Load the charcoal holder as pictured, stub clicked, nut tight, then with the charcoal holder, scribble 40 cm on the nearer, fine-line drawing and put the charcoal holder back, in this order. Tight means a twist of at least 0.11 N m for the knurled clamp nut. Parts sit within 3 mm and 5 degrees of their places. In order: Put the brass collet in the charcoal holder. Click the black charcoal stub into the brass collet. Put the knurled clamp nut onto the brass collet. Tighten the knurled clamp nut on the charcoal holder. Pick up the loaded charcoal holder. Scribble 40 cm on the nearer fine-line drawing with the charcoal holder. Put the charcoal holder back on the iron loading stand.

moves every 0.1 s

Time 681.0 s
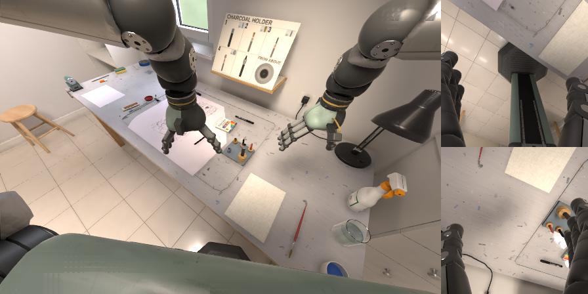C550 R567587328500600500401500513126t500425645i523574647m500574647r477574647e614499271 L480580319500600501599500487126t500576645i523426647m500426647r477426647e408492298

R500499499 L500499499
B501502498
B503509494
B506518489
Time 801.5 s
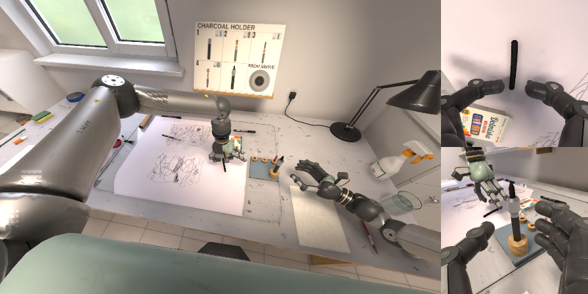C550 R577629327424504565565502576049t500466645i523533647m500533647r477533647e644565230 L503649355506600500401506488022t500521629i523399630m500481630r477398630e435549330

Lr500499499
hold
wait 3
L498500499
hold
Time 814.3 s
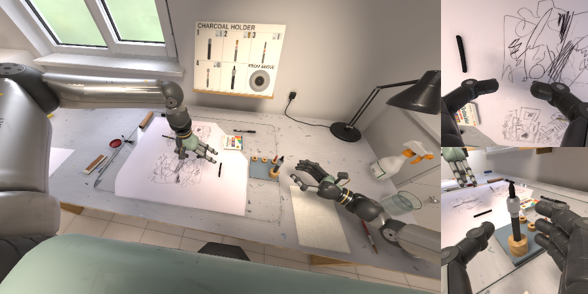C550 R577629327424504565565502576049t500466645i523533647m500533647r477533647e644565230 L469633348507600499401507513035t500527629i523398629m500475631r477397629e400538319

hold
hold
hold
hold
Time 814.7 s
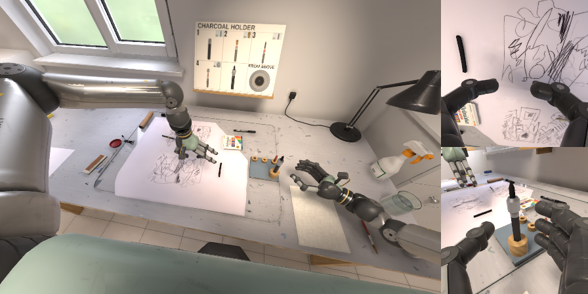C550 R577629327424504565565502576049t500466645i523533647m500533647r477533647e644565230 L469633348507600499401507513035t500527629i523398629m500475631r477397629e400538319

hold
hold
hold
hold
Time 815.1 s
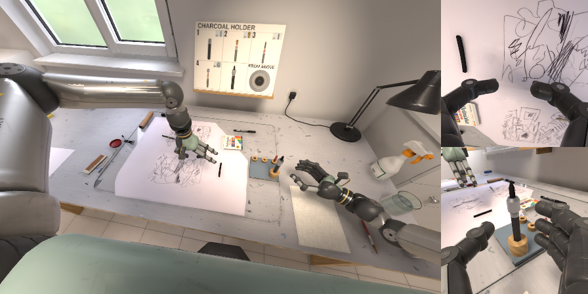C550 R577629327424504565565502576049t500466645i523533647m500533647r477533647e644565230 L469633348507600499401507513035t500527629i523398629m500475631r477397629e400538319

hold
hold
hold
hold
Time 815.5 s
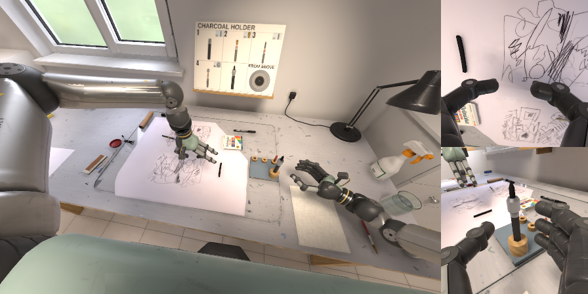C550 R577629327424504565565502576049t500466645i523533647m500533647r477533647e644565230 L469633348507600499401507513035t500527629i523398629m500475631r477397629e400538319

hold
hold
hold
hold
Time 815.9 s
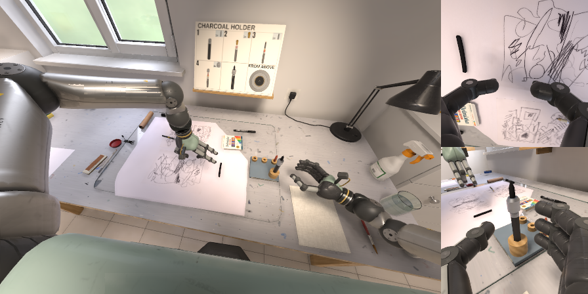C550 R577629327424504565565502576049t500466645i523533647m500533647r477533647e644565230 L469633348507600499401507513035t500527629i523398629m500475631r477397629e400538319

hold
hold
hold
hold
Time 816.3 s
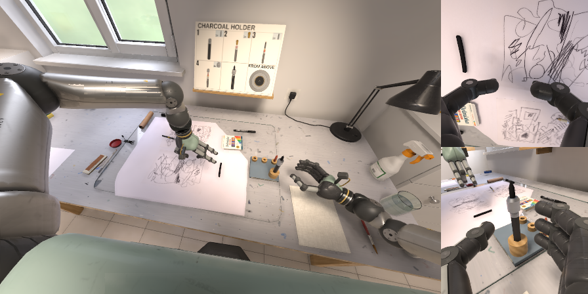C550 R577629327424504565565502576049t500466645i523533647m500533647r477533647e644565230 L469633348507600499401507513035t500527629i523398629m500475631r477397629e400538319

hold
hold
hold
hold
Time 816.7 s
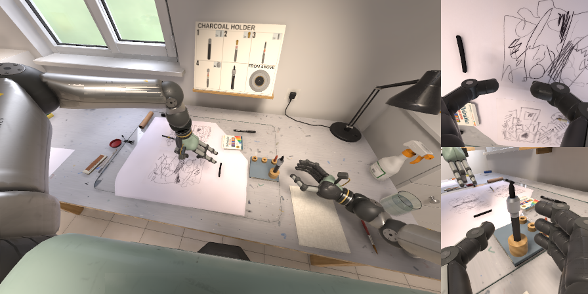C550 R577629327424504565565502576049t500466645i523533647m500533647r477533647e644565230 L469633348507600499401507513035t500527629i523398629m500475631r477397629e400538319

hold
hold
hold
hold
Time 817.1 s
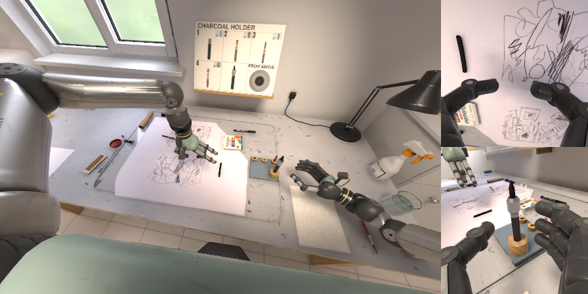C550 R577629327424504565565502576049t500466645i523533647m500533647r477533647e644565230 L469633348507600499401507513035t500527629i523398629m500475631r477397629e400538319

done
